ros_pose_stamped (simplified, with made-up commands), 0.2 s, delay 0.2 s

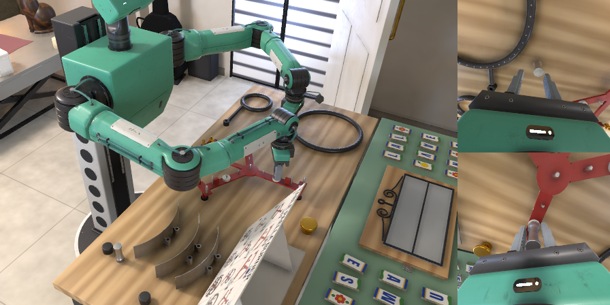R 627 60 75, 1 -2 -100, -51 86 -2, 32. L 569 323 90, 0 0 -100, 0 -100 0, 44. Base. Camera 968 -973 1006, -36 70 -62, 88 48 3
right_pose: {position: {x: 0.6265, y: 0.0598, z: 0.0753}, orientation: {x: -0.265, y: 0.964, z: -0.010, w: 0.002}}
right_gripper: {position: 0.0322}
left_pose: {position: {x: 0.5686, y: 0.3234, z: 0.0897}, orientation: {x: 1.000, y: 0.002, z: 0.002, w: 0.002}}
left_gripper: {position: 0.0435}
base: {forward: 0.0000, left: 0.0000, turn_left: 0.000}

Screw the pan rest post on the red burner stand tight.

right_pose: {position: {x: 0.6267, y: 0.0605, z: 0.0762}, orientation: {x: -0.266, y: 0.964, z: -0.010, w: 0.001}}
right_gripper: {position: 0.0172}
left_pose: {position: {x: 0.5686, y: 0.3235, z: 0.0897}, orientation: {x: 1.000, y: 0.002, z: 0.003, w: 0.001}}
base: {forward: -0.0001, left: 0.0001, turn_left: 0.000}
